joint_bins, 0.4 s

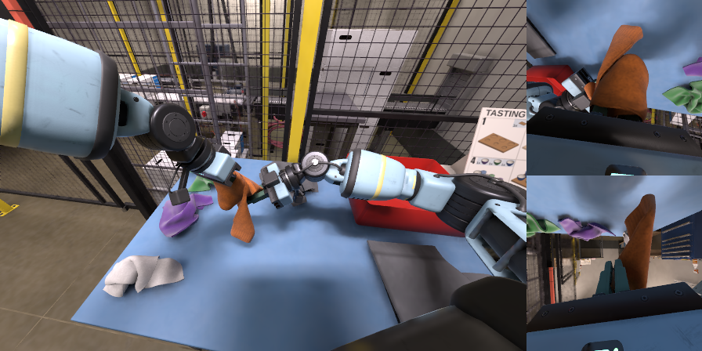R joints 99 45 -82 99 -53 39 -70, 528 -53 152, 7 90 -43, -98 -1 -17, 5. L joints 162 7 -138 99 158 -27 174, 515 -35 218, 15 -48 -86, 74 63 -22, 18. Torso joints 405. Base. Head -14 40. Camera 196 -21 519, 74 -19 -65, -25 -97 0

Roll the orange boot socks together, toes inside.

124 133 123 136 120 115 134 0 117 124 128 128 123 136 124 25 128 128 128 128 128 128
